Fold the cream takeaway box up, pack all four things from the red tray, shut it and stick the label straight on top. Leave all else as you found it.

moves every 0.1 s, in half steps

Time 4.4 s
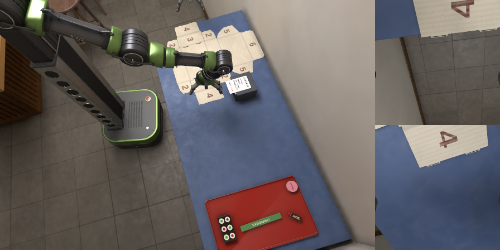C569 R502750384500600500600500506126t500425646i512574647m488574647e438664383 L481760529500600500400500494126t500575645i512426647m488426647e420675509

R494496499 L496498498
hold
hold
L497496499
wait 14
R500494500501502497500t500501500i500499500m500499500 L502494499501498497500t500499500i500501500m500501500
R532484501499512481500t500509500i500491500m500491500 L538480499505490482500t500491500i500509500m500509500
R566470502500524464500t500512500i500488500m500488500 L577464499508480466500t500488500i500512500m500512500
R589458500503536450500t500511499i500489499m500489499 L605452495508470454500t500489500i500511500m500511500
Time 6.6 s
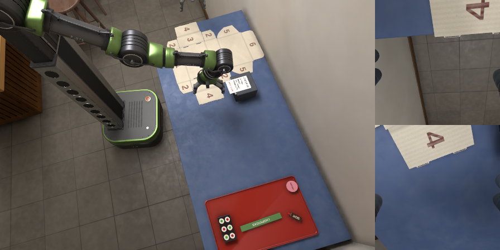C569 R508748384509600499600491500115t500433646i512565647m488565647e437666382 L487758530509600502401509489116t500567646i512434647m488434647e419675508

R592452501506542448500t500510499i500490499m500490499 L613444489505464451500t500489500i500511500m500511500
R582452500510548450500t500511500i500489500m500489500 L608438478501456451500t500489500i500511500m500511500
R567450499512552456500t500512500i500488500m500488500 L597430469496448455500t500489500i500511500m500511500
R540448499515558466500t500512500i500488499m500488499 L577424453487440463500t500489500i500511500m500511500
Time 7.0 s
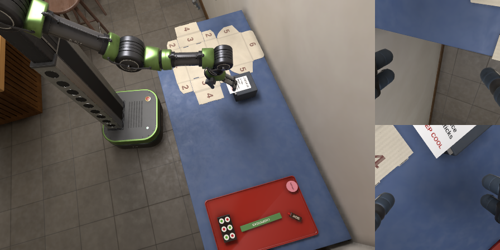C569 R524740384537593497589463472088t500447646i512552647m488552647e432671381 L508748527535593510413536465089t500554646i512448647m488448647e420675507

R516444502522562476500t500512495i500488494m500488494 L558420439477434472500t500489497i500511496m500511496
R493444504527564487500t500512490i500487489m500487489 L538420424467432483500t500489493i500511492m500511492
R478446507532564493500t500513485i500487486m500487486 L525422416461432492500t500488486i500513485m500513485
R469450511534562501500t500505498i500498500m500498500 L515428408457434500500t500490491i500506495m500506495
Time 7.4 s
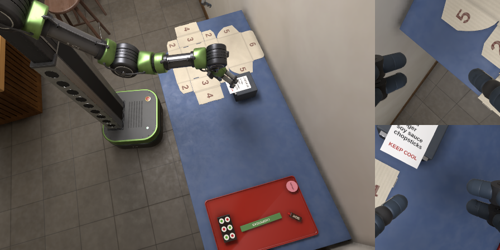C569 R525730385545589493566461436054t500463636i512534636m488534636e425678379 L517734515542590511440537429059t500539639i512463639m488463639e418677504

R464456514537560504500t500510497i500494498m500494498 L509436405453436505500t500490498i500506499m500506499
R466460518537558509500t500502497i500499498m500499498 L501444401450440512500t500497495i500503495m500503495
R468466521539558512500t500507496i500494496m500494496 L495452400449442517500t500496498i500504497m500504497
R471470524542556515500t500512494i500491496m500491496 L486458396446446524500t500503496i500499496m500499496
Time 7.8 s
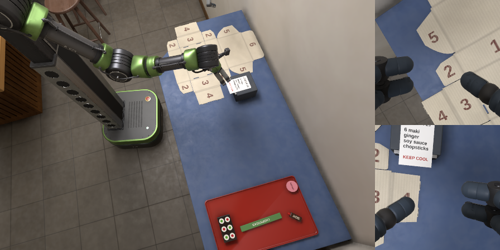C569 R520723388540592498539481410044t500469632i512531634m488531634e419683378 L518723497534594499471509405044t500531632i512469633m488469633e418678501

R468476528543554522500t500498500i500502500m500502500 L481466400448452527500t500499499i500500499m500500499
R468480531544550526500t500495498i500503497m500503497 L482476430464470522500t500491496i500506498m500506498
R468484531542544527500 L488488465482486512500t500499500i500500499m500500499
R474490522531530520500 L494496492493496504500t500503499i500499499m500499499
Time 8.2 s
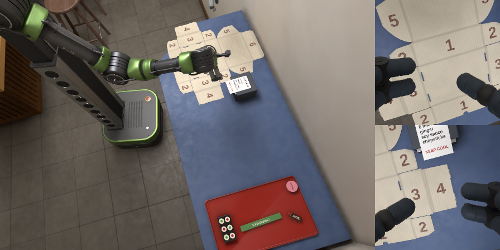C569 R514719393528595512509510401044t500469630i512530631m488530631e415685376 L515719483523596483493484401038t500527630i512472632m488472632e417678499

hold
hold
hold
L497498499
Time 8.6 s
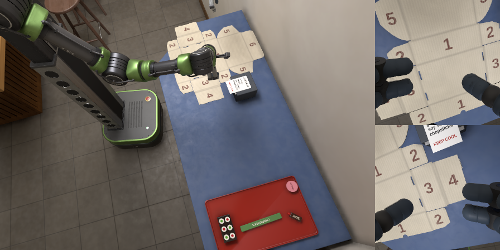C569 R513719395524596517502517401045t500468629i512531630m488531630e414686376 L515719483523596482494483402046t500532630i512469631m488469631e418678499

hold
hold
L494498499
R496498501
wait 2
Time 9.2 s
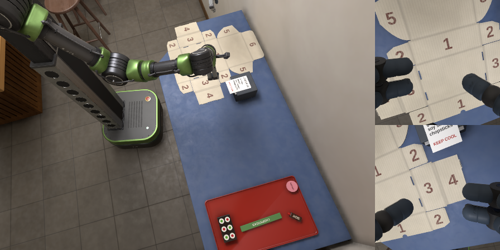C569 R512719395524596517502517401045t500468629i512531630m488531630e414686376 L515719483523596482494483402046t500532630i512469631m488469631e417679499

hold
hold
B494496505
B484489514
B473480524
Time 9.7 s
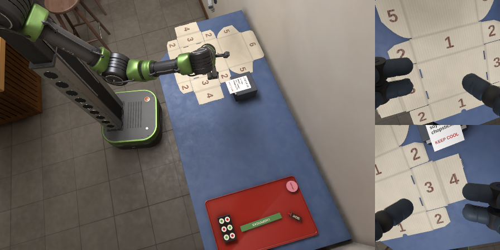C569 R512720397524596517504517401045t500468629i512531630m488531630e412686375 L512720485523596482495483402046t500532630i512469631m488469631e413679498

L487490494501500497500 B465473531
R486492490 B457467537
B452464542
B451462544
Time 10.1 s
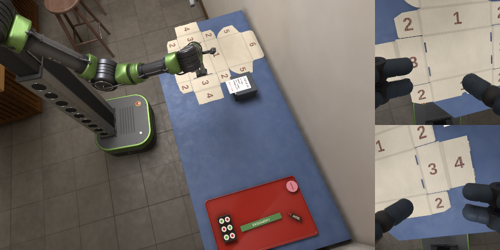C569 R496719400522595520515517402045t500468629i512531630m488531630e401686368 L487719488526596485506483402046t500532630i512469631m488469631e389679491

B452463544
B455465541
B460470536
B468475529
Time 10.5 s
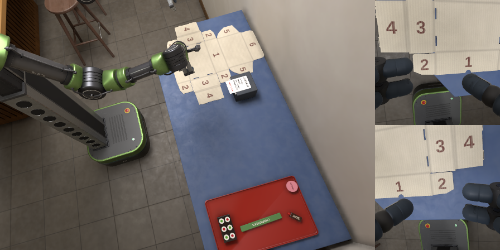C569 R481719402519596522526517405045t500468629i512531630m488531630e392686360 L462719489527596489518483403046t500532630i512469631m488469631e364679480

B477483521
L499500503 B488491512
hold
hold
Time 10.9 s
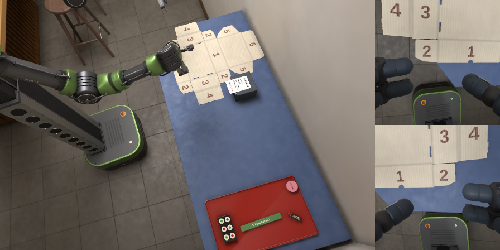C569 R476719403519595523530517406045t500468629i512531630m488531630e389686357 L453718488528596490522484404046t500532630i512469631m488469631e356678476

hold
hold
hold
hold
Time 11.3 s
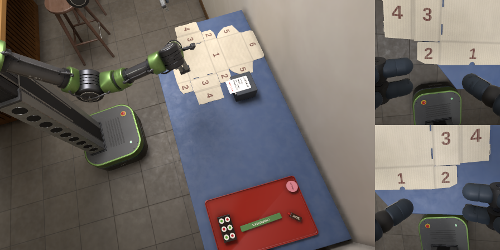C569 R478719405518596523530517406045t500468629i512531630m488531630e388686357 L454720490527596490522483404046t500532630i512469631m488469631e355679476

hold
hold
hold
hold
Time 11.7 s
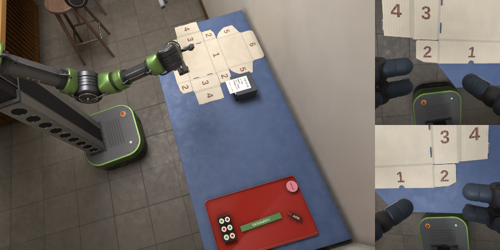C569 R477719403518596523530517406045t500468629i512531630m488531630e388686357 L454719489528596490522483404046t500532630i512469631m488469631e356679476

hold
hold
hold
R496504498e506502501 L496504498e506502501
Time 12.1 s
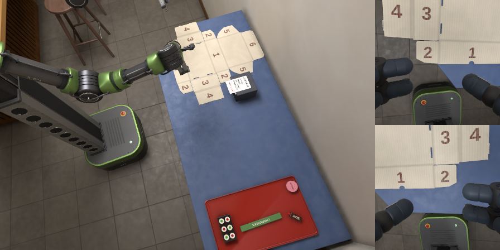C569 R477719404518596523530517406045t500468629i512531630m488531630e388686357 L454719489528596490522483404046t500532630i512469631m488469631e355679476

R497516499e506514501 L497516499e506512501
R500532500e506528501 L500532500e506528501
R500544500e506540501 L500544500e504540502
R500556500e503548501 L497556499e504546502
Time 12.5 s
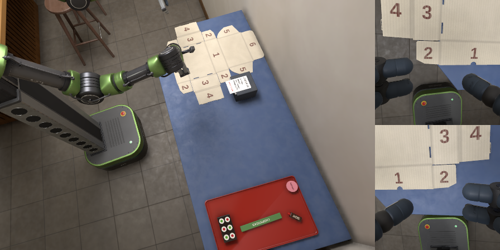C569 R477724404518596523530517406045t500468629i512531630m488531630e388690357 L454724489528596490522483404046t500532630i512469631m488469631e356683476

R497560499e503550501 L497560499e503548501
R496556498e503550501 L497556499e503548501
R494550499e503550501 L497550499e504548502
R497548499e504548502 L497548499e504548502
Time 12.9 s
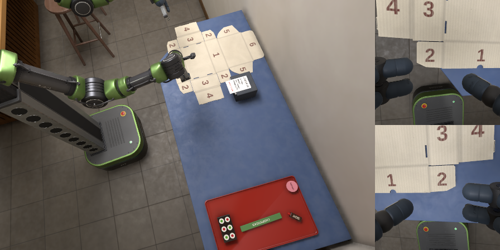C569 R477734404518596523530517406045t500468629i512531630m488531630e388700357 L454734489528596490522483404046t500532630i512469631m488469631e355693476

R497550499e504548502 L497550499e504548502
R498550501e506548501 L497550499e504548502
R497550499e504548502 L497550499e504548502
R497548499e504548502 L497548499e504546502
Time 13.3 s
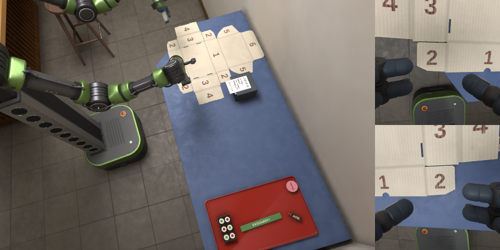C569 R477743404518596523530517406045t500468629i512531630m488531630e388709357 L454743489528596490522483404046t500532630i512469631m488469631e355702476

R497546499e506548501 L497546499e504546502
R497546499e506548501 L497548499e504546502
R497548499e506548501 L497548499e504546502
R499548498e506548501 L499548498e504546502
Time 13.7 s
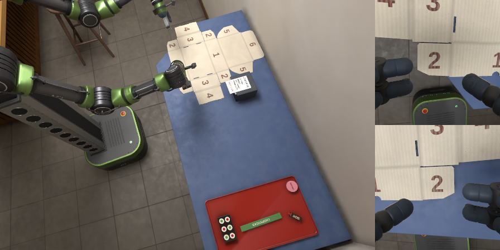C569 R477752404518596523530517406045t500468629i512531630m488531630e388718357 L454752489528596490522483404046t500532630i512469631m488469631e355711476

R499548498e506548501 L499546498e506546501
R499540498e506548501 L499540498e506546501
R497528499e506538501 L497528499e504538502
hold
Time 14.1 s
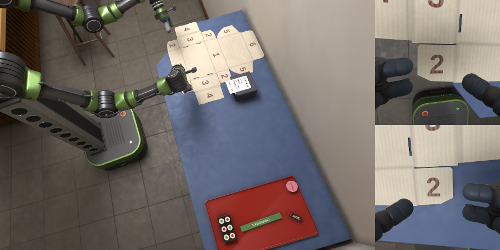C569 R477760404518596523530517406045t500468629i512531630m488531630e388726357 L454760489528596490522483404046t500532630i512469631m488469631e356719476

hold
hold
hold
hold
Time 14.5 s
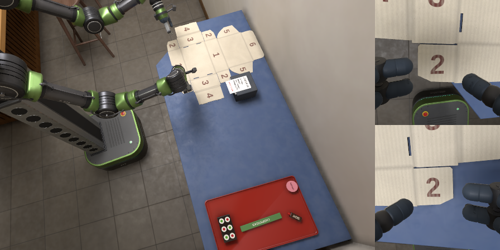C569 R477760404518596523530517406045t500468629i512531630m488531630e388727357 L454760489528596490522483404046t500532630i512469631m488469631e356720476

hold
R499538506499500506500 L499538498497500507500
R499574510496500512500 L499574498496498512500
R501602512495498518500 L498602497495498518500
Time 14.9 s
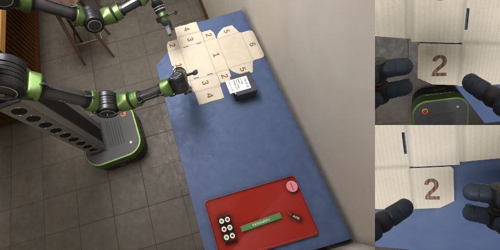C569 R477768405514597522530517406045t500468629i512531630m488531630e389727358 L454768489523597488523483404046t500532630i512469631m488469631e357719477

R501604512495498518500 L498602497495498518500
R498590511496498512500 L497588495
R495568511 L497566492499500506500
R492538513 L498538487
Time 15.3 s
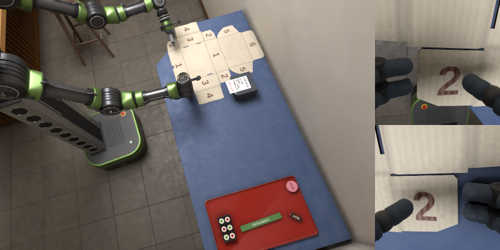C569 R477784407507598520529517406045t500468629i512531630m488531630e394723360 L454783488516598486525483405046t500532630i512469631m488469631e361714478

R491516516 L499516481
R492504513m500500501
R490504507 L496500491
R484504501i500499500m500499502 L488500493
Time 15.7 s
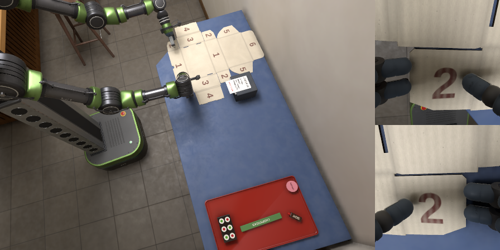C569 R476784408508598520530517406047t500468629i512532630m488532629e394723361 L454784486517598487525483405048t500532630i512468631m488467631e362714477

R472504497 L477500491i500501499m500502499
R456504491 L459500486i500502499
R441504487m500498502 L445500482m500503499
R423504482501502502500i500498500m500498503 L427500477
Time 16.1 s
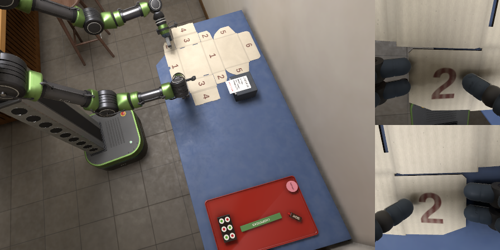C569 R470784407508598519530516406047t500468629i512532631m488532630e388728359 L447785484517598487525483405048t500532630i512467631m488467631e356721475

R410504476 L415500473i500503500m500504499
R396506473i500497500m500497503 L400500468
R385506469 L390498465m500505499
R377506467 L383498462i500504499
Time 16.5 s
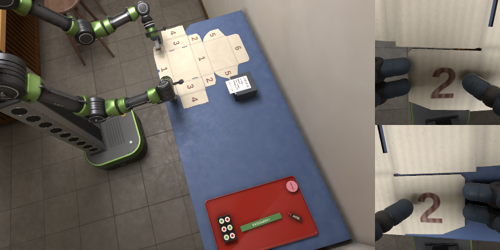C569 R453784402508598519529516406045t500468629i512531631m488531631e372736355 L430785480517598487525483405048t500532630i512467631m488467631e339732469

R373506462 L381498459i500504499
R378506454 L385500450m500506499
R393506444 L397500439i500505499
R426504429 L430498424m500506499
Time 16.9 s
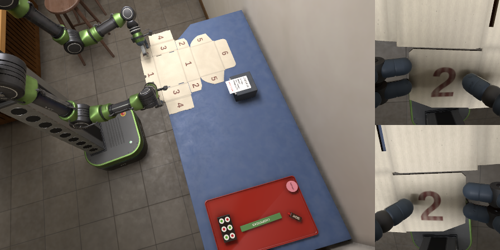C569 R433785393507598519529516406046t500468629i512531631m488532633e352742350 L411785471517598487525483405047t500532630i512469631m488469631e321740461

R461502420m500497499 L465498415498502501500
R491500422i500500499 L495498417
R507498431i500501500m500495497 L509500427
R510498447m500494497 L513498443
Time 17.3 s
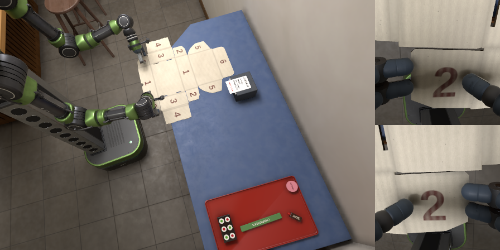C569 R431785380507598520529517406047t500468629i512530630m488534633e346742348 L410785458516598487524483405045t500532630i512470631m488470630e315742456

R509498463m500493497 L508498458
R504498478 L505498475
R499496488m500492497 L502498484i500502499m500503499
hold
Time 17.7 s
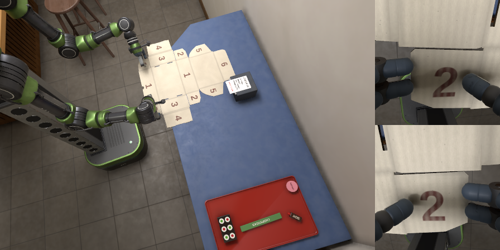C569 R433785376507598520529517406046t500468629i512531631m488534632e348742347 L411785454516598487524483405046t500532630i512469631m488469630e315742455

Rm500491497
R498498501m500491497
Rm500491497
hold
R498498501t500495505i500505505m500495502 Lt500504504i500499503m500499504
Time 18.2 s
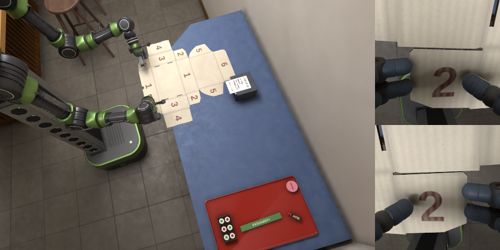C569 R433785376507598520529517406046t500468629i512531631m488533631e348742347 L411785454516598486524483405047t500532630i512469631m488469631e315742455

R500496493t500487515i500513515m500503516 L496498505t500512515i500489516m500489517
R502490484499500496500t500489514i500513515m500504516 L493494512502500499500t500510514i500488516m500489517
R485466481497502478500i500507509m500506513 L493476512509498489500i500492510m500492512
R462446490494504458500t500494505i500504503m500509504 L498458504518496481500t500505504i500495503m500495503
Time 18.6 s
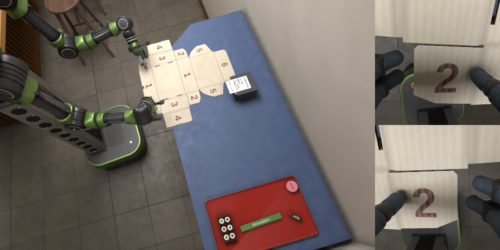C569 R432782374514597519530514406068t500456644i512544646m488539648e346742347 L411783455519598489524485404070t500544644i512457647m488457648e314742455

R428454512496506447500m500508500 L518448488523496477500t500504502m500497499
R405474537499506448500t500498501 L540452471523496480500i500498500
R392498555501506454500 L571468455520496487500
R392510562503504457500 L591482446516496492500
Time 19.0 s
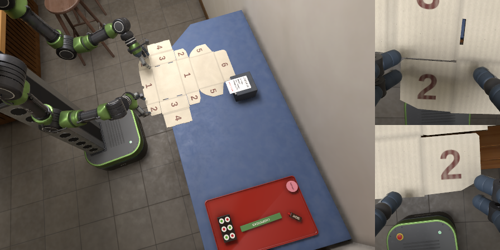C569 R417778380543589516529504404075t500453646i512546647m488545647e317741345 L419775450530595503526495403076t500548646i512454647m488454647e313742453

R405524563507504452500 L604492443512496497500
R421536562510504443500 L604492440511496498500
R453552556513502443500 L603492438511496498500
R482560548513500448500 L600492438511498498500
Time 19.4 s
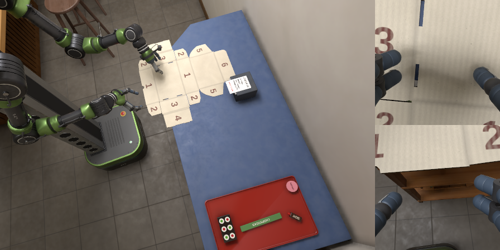C569 R406784391569570520528500404075t500453646i512546647m488546647e295731329 L438774440530595510528502404076t500548646i512454647m488454647e329738451

R511556534510500464500 L598498442511498498500
R527540525507502478500 L590508447509498499500
R535516520 L560528464506498498500
R534494518501500494500 L528544484
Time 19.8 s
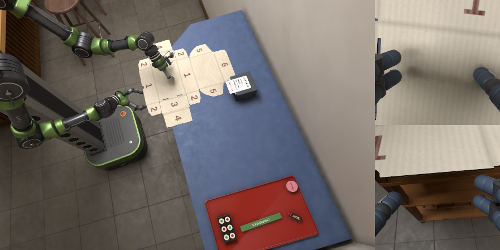C569 R410790395577560522527500404075t500453646i512546647m488546647e299732325 L452776432530594516529506405076t500548646i512454647m488454647e344732447

R528466513 L505550497
R523442509 L496544501
R528426510501500502500 L494538502
R543422514499500503500i500499500
